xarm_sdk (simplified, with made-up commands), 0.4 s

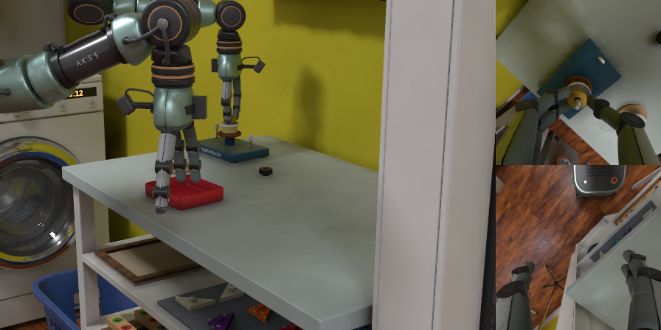R 518 -194 159, 0 0 -100, 0 100 0, 126, tips 0 -75 146, 12 74 147, -12 74 147. L 437 601 96, 0 0 -100, 2 -100 0, 20, tips 0 20 145, 12 -18 146, -12 -17 147. Base. Camera 816 -1285 503, -17 95 -27, 98 17 0
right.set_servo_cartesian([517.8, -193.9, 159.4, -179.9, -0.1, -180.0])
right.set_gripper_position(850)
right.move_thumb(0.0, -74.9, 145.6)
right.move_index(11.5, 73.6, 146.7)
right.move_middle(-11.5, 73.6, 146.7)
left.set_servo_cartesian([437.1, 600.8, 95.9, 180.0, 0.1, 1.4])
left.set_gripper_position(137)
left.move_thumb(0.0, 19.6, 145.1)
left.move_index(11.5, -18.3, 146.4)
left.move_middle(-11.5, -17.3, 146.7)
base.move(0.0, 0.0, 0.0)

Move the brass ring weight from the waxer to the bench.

right.set_servo_cartesian([517.7, -194.1, 159.4, -180.0, -0.1, -180.0])
left.set_servo_cartesian([438.3, 599.3, 131.5, 180.0, 0.1, 0.9])
left.set_gripper_position(39)
left.move_thumb(0.0, 6.2, 139.9)
left.move_index(11.5, -8.8, 143.4)
left.move_middle(-11.5, -5.3, 142.7)
base.move(-0.1, 0.0, 0.0)
